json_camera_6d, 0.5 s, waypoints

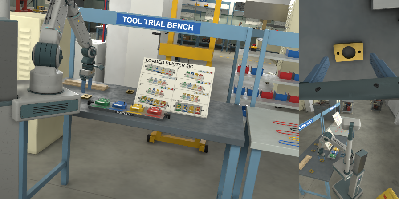R -371 -61 2086, -11 96 26, -21 23 -95, 84. Base. Camera 1423, 11 -96 -26
{"arm": {"position": [-0.371, -0.061, 2.086], "rotation": [0.970, 0.164, -0.180, -0.215, 0.231, -0.949], "gripper": 0.084}, "base": [0.000, 0.000, 0.000]}

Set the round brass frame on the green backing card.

{"arm": {"position": [-0.373, -0.025, 2.096], "rotation": [0.967, 0.169, -0.188, -0.225, 0.231, -0.947], "gripper": 0.084}, "base": [0.000, 0.000, 0.000]}
